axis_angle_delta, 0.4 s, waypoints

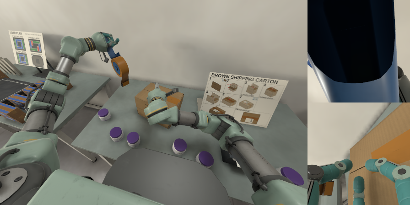R 534 114 230, 90 21 -37, -36 -8 -93, 24, tips 0 -20 147, 17 10 147, -17 10 147. L 726 397 418, 86 -51 -5, 30 58 -76, 28, tips 0 0 136, -36 22 70, 20 13 88. Base. Head 14 45. Camera 106 23 591, 68 17 -71, 25 -97 0

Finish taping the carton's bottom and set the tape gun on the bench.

right position: 0.0 -0.1 0.0; gripper: 2.5; index: 0.0 0.0 -0.1; middle: 0.0 0.1 0.0
left position: -0.1 0.0 0.1; rotation: -0.32 0.95 0.01 0.7; gripper: 1.3; index: 5.2 -2.9 -5.9; middle: -3.7 -3.2 -5.9
base: 0.0 0.7 -0.1
